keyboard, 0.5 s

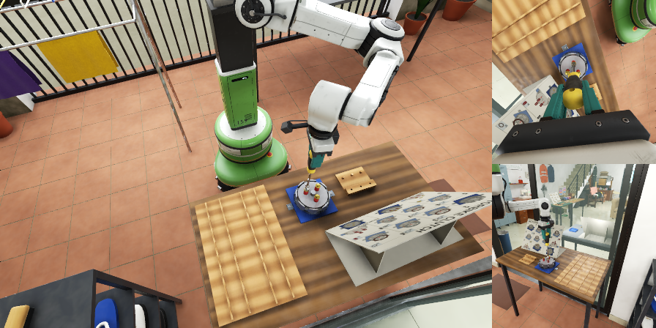R 160 610 423, 2 100 0, -4 0 100, 31. Base. Camera 884, -6 83 56, 100 7 0

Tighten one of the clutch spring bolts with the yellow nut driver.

> d1 f2 w1 e29 x10
